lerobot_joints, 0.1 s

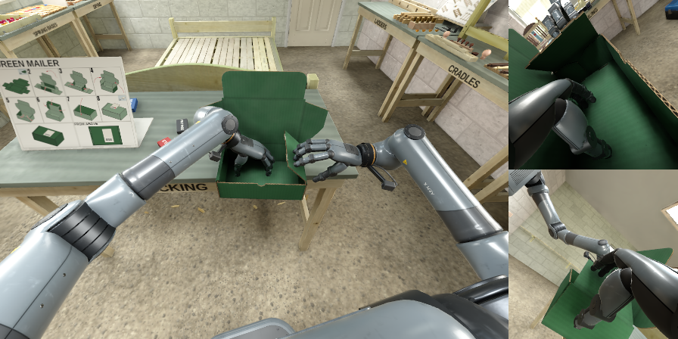R joints -7 51 14 105 136 -74 -76, 458 -264 875, 21 73 -65, 16 63 76, 85, tips 17 -5 124, 28 98 125, 6 97 125, -17 98 121. L joints 61 16 -53 75 81 -69 -41, 557 -132 798, 1 -1 -100, 14 99 -1, 80, tips 17 3 123, 28 -94 125, 6 -94 124, -17 -95 121. Torso joints 552. Base. Head -15 48. Camera 122 -20 1305, 65 -17 -74, -26 -97 0
{"right_j1.pos": -6.8, "right_j2.pos": 51.3, "right_j3.pos": 13.6, "right_j4.pos": 105.1, "right_j5.pos": 135.9, "right_j6.pos": -74.3, "right_j7.pos": -75.8, "right_grip.pos": 89, "right_thumb_x.pos": 17.0, "right_thumb_y.pos": -4.6, "right_thumb_z.pos": 123.5, "right_index_x.pos": 28.2, "right_index_y.pos": 97.8, "right_index_z.pos": 125.1, "right_middle_x.pos": 5.6, "right_middle_y.pos": 96.7, "right_middle_z.pos": 124.5, "right_ring_x.pos": -17.1, "right_ring_y.pos": 97.7, "right_ring_z.pos": 121.4, "left_j1.pos": 60.8, "left_j2.pos": 15.9, "left_j3.pos": -52.5, "left_j4.pos": 75.5, "left_j5.pos": 81.1, "left_j6.pos": -69.0, "left_j7.pos": -40.8, "left_grip.pos": 84, "left_thumb_x.pos": 16.7, "left_thumb_y.pos": 3.1, "left_thumb_z.pos": 123.2, "left_index_x.pos": 27.9, "left_index_y.pos": -94.0, "left_index_z.pos": 124.6, "left_middle_x.pos": 5.6, "left_middle_y.pos": -93.6, "left_middle_z.pos": 123.6, "left_ring_x.pos": -16.9, "left_ring_y.pos": -94.9, "left_ring_z.pos": 121.2, "t1.pos": 551.8, "forward.pos": 0.0, "left.pos": 0.0, "turn_left.pos": 0.0, "pan.pos": -14.9, "tilt.pos": 48.1}

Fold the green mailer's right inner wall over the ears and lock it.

{"right_j1.pos": -5.3, "right_j2.pos": 50.7, "right_j3.pos": 9.8, "right_j4.pos": 105.3, "right_j5.pos": 132.4, "right_j6.pos": -72.0, "right_j7.pos": -75.7, "right_grip.pos": 90, "right_thumb_x.pos": 17.0, "right_thumb_y.pos": -5.3, "right_thumb_z.pos": 123.7, "right_index_x.pos": 28.0, "right_index_y.pos": 97.9, "right_index_z.pos": 124.8, "right_middle_x.pos": 5.6, "right_middle_y.pos": 97.7, "right_middle_z.pos": 124.7, "right_ring_x.pos": -17.0, "right_ring_y.pos": 97.7, "right_ring_z.pos": 121.3, "left_j1.pos": 60.2, "left_j2.pos": 15.3, "left_j3.pos": -53.0, "left_j4.pos": 73.6, "left_j5.pos": 81.4, "left_j6.pos": -68.8, "left_j7.pos": -42.2, "left_grip.pos": 82, "left_thumb_x.pos": 17.1, "left_thumb_y.pos": 0.5, "left_thumb_z.pos": 123.6, "left_index_x.pos": 27.8, "left_index_y.pos": -93.6, "left_index_z.pos": 125.2, "left_middle_x.pos": 5.6, "left_middle_y.pos": -94.7, "left_middle_z.pos": 124.8, "left_ring_x.pos": -17.1, "left_ring_y.pos": -94.5, "left_ring_z.pos": 121.0, "t1.pos": 550.8, "forward.pos": 0.0, "left.pos": 0.0, "turn_left.pos": 0.0, "pan.pos": -14.9, "tilt.pos": 48.1}
